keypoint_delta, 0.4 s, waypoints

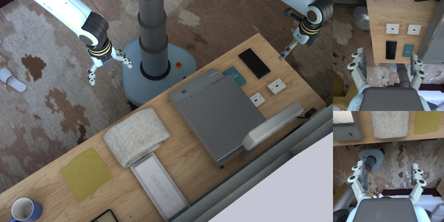R -182 911 493, 4 100 -2, -84 2 -54, 104. L 475 1031 651, 0 100 0, -82 0 -57, 104. Camera 1262, 0 93 37, 100 0 0

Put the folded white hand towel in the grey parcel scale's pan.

R436526439551477435523507502 L500500500
